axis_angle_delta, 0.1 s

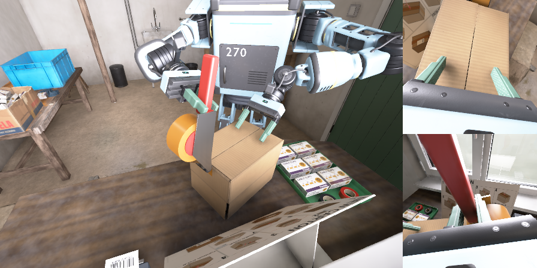R 663 -22 379, 55 77 -31, 83 -52 19, 22. L 482 75 209, 61 -38 -69, -53 -85 0, 93. Base. Camera 1029 85 586, -76 -26 -59, -31 95 -2

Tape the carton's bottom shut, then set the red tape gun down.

right position: -1.4 0.9 0.8; rotation: -0.31 -0.86 0.41 1.2; gripper: 0.0
left position: -0.1 0.1 -0.8; rotation: 0.58 0.81 0.10 1.1
base: 0.0 0.0 0.0
